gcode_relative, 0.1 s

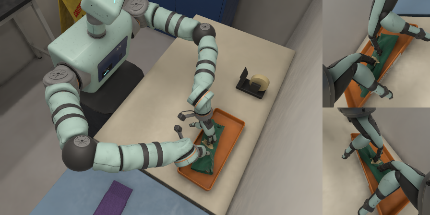R 576 -126 45, -39 14 -91, 80 55 -26, 81, tips 10 -25 96, 18 94 102, 3 97 104. L 574 -46 45, -28 4 -96, -94 19 28, 81, tips 13 10 103, 18 -89 104, 4 -92 105. Base. Camera 654 -457 883, -28 44 -85, 85 52 -1

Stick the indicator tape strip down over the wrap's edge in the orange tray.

T2 G91 G1 X-1.8 Y-0.3 Z0.3
